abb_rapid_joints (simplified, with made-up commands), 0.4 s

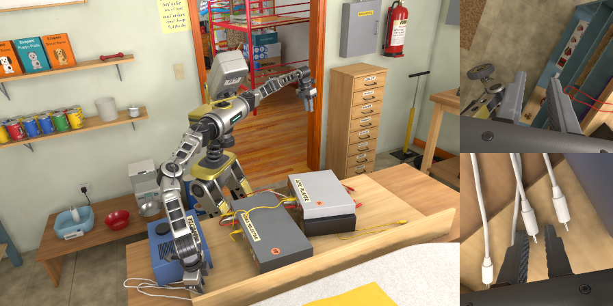R joints 75 79 -103 44 -65 74 114, 319 -669 25, 0 13 -99, -42 90 12, 19. L joints 82 88 -56 119 -85 107 -87, 341 404 273, 16 5 -99, 88 -46 12, 25. Torso joints 398. Base. Camera 841 -1186 897, -49 74 -47, 86 51 -10
T_ROB_R: MoveAbsJ [75.1,79.4,-103.3,43.6,-64.8,74.1,114.4], v10, fine, tool0;
T_ROB_R: g_MoveTo 18.5;
T_ROB_L: MoveAbsJ [82.1,88.5,-55.5,118.5,-84.6,106.9,-86.9], v10, fine, tool0;
T_ROB_L: g_MoveTo 24.6;
Set_torso [398.5];
Set_base [0.0,0.0,0.0];

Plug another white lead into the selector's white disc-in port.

T_ROB_R: MoveAbsJ [73.8,81.3,-103.2,43.7,-63.7,73.6,112.2], v50, fine, tool0;
T_ROB_L: MoveAbsJ [82.2,88.4,-55.5,118.6,-84.6,107.0,-86.8], v10, fine, tool0;
